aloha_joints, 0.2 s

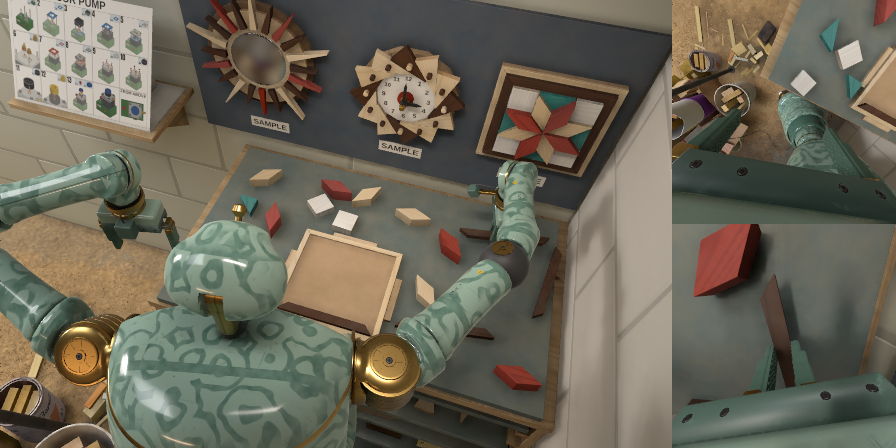R joints 102 48 -112 40 -101 94 -125, 583 -533 70, 0 0 -100, 100 -5 0, 20. L joints 137 63 -96 132 164 -123 113, 329 248 277, 0 0 -100, 0 -100 0, 110. Torso joints 287. Base. Camera -252 -181 1136, 61 4 -79, 8 -100 1
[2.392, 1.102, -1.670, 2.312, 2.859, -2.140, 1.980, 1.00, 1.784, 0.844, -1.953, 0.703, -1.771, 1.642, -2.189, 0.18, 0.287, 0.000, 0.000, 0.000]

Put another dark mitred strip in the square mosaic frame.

[2.392, 1.102, -1.670, 2.312, 2.859, -2.139, 1.980, 1.00, 1.870, 0.893, -1.971, 0.876, -1.818, 1.677, -2.077, 0.00, 0.287, 0.000, 0.000, 0.000]
